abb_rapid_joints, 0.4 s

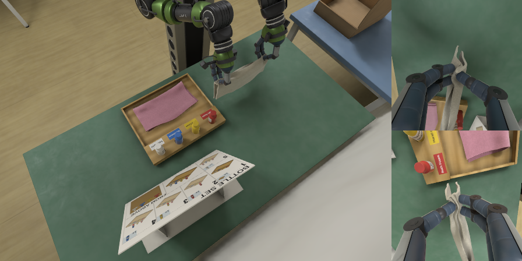R joints -14 -18 134 -13 -77 -162, 388 -171 186, 0 0 -100, -99 11 0, 4, tips 0 -10 142, 12 11 145, -12 11 145. L joints -37 -10 126 -26 -85 -143, 389 51 184, 0 0 -100, 99 10 0, 2, tips 0 7 142, 12 -11 146, -12 -12 146. Torso joints 722. Base. Camera 748 -521 844, -32 22 -92, 54 84 1
T_ROB_R: MoveAbsJ [-13.6,-18.4,133.7,-12.9,-77.2,-161.8], vmax, fine, tool0;
T_ROB_R: g_MoveTo 3.9;
T_ROB_R: Set_thumb [0.0,-10.2,141.9];
T_ROB_R: Set_index [11.5,10.5,145.1];
T_ROB_R: Set_middle [-11.5,11.2,145.4];
T_ROB_L: MoveAbsJ [-36.8,-9.7,126.3,-26.0,-85.5,-142.6], vmax, fine, tool0;
T_ROB_L: g_MoveTo 1.8;
T_ROB_L: Set_thumb [0.0,7.5,142.0];
T_ROB_L: Set_index [11.5,-11.2,145.5];
T_ROB_L: Set_middle [-11.5,-11.6,145.7];
Set_torso [722.1];
Set_base [0.0,0.0,0.0];

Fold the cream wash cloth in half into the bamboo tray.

T_ROB_R: MoveAbsJ [-12.8,-18.5,133.7,-12.4,-77.0,-162.4], vmax, fine, tool0;
T_ROB_R: g_MoveTo 0.1;
T_ROB_R: Set_thumb [0.0,2.2,136.5];
T_ROB_R: Set_index [11.5,-1.7,139.8];
T_ROB_R: Set_middle [-11.5,-2.0,139.7];
T_ROB_L: MoveAbsJ [-37.3,-9.4,126.0,-26.4,-85.8,-142.3], vmax, fine, tool0;
T_ROB_L: g_MoveTo 0.0;
T_ROB_L: Set_thumb [0.0,-5.5,135.7];
T_ROB_L: Set_index [11.5,0.7,140.1];
T_ROB_L: Set_middle [-11.5,1.9,140.3];
Set_base [0.5,-47.9,0.0];
